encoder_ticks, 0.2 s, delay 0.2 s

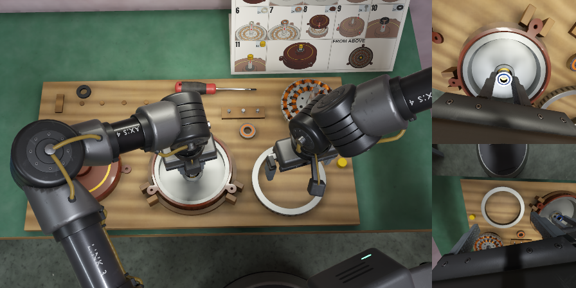R joints 140 7 -121 127 -42 27 -152, 379 -75 187, 0 0 -100, 0 100 0, 110. L joints 108 17 -112 110 -68 11 0, 481 125 61, 0 0 -100, -2 -100 0, 34. Torso joints 696. Base. Camera 128 166 1088, 35 -10 -93, -28 -96 0
3645,2125,666,3490,1573,2360,314,110,3275,2241,770,3296,1270,2168,2051,34,696,0,0,2048

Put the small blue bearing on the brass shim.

3645,2125,666,3489,1573,2361,314,110,3256,2238,763,3291,1277,2147,2048,0,697,0,0,2048
